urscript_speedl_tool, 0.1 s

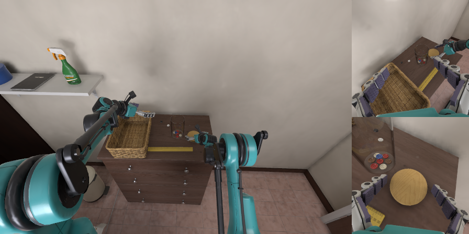R 135 841 716, -22 66 72, 96 0 29, 115. L -166 532 635, 49 59 64, 79 0 -61, 116. Camera 872, 0 68 74, 100 0 0

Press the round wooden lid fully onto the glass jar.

speedl(in_tool([0.000, 0.000, 0.000, 0.00, 0.00, 0.00]), a=5) # right
rq_move(2) # right
speedl(in_tool([0.000, 0.000, 0.000, 0.00, 0.00, 0.00]), a=5) # left
rq_move(0) # left
